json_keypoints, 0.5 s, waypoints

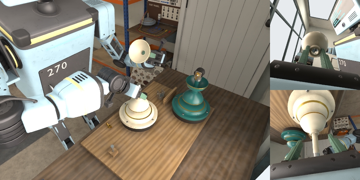R 408 110 1011, 0 66 -76, -100 -5 -5, 80. L 355 240 1137, 8 -84 54, -100 -10 1, 32. Base. Camera 773 -351 1529, -48 60 -65, 78 62 -1
{"right": {"points": [407.3, 31.2, 1101.8, 457.2, 112.6, 1013.7, 358.0, 107.2, 1008.7]}, "left": {"points": [344.7, 340.6, 1072.5, 328.8, 237.4, 1137.1, 380.9, 242.5, 1136.8]}, "base": [0.0, 0.0, 0.000]}

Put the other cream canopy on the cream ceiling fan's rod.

{"right": {"points": [389.4, 10.5, 1194.7, 441.6, 124.9, 1141.8, 328.0, 81.6, 1095.7]}, "left": {"points": [346.6, 325.0, 1058.7, 345.6, 223.3, 1123.3, 365.5, 225.0, 1123.2]}}
